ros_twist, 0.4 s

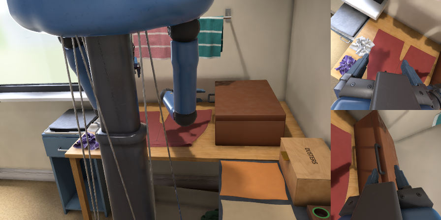R 549 -242 961, 61 -76 -23, -2 -30 95, 47. L 490 144 1106, 57 21 -80, 34 -94 0, 94. Base. Camera -977 -334 1516, 91 18 -38, 16 -98 -8

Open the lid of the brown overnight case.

right_twist: {linear: {x: 0.030, y: 0.018, z: -0.055}, angular: {x: -0.25, y: 0.03, z: 0.05}}
right_gripper: {position: 0.047}
left_twist: {linear: {x: 0.000, y: 0.000, z: 0.000}, angular: {x: 0.00, y: 0.00, z: 0.00}}
left_gripper: {position: 0.094}
cmd_vel: {linear: {x: 0.000, y: 0.000}, angular: {z: 0.000}}
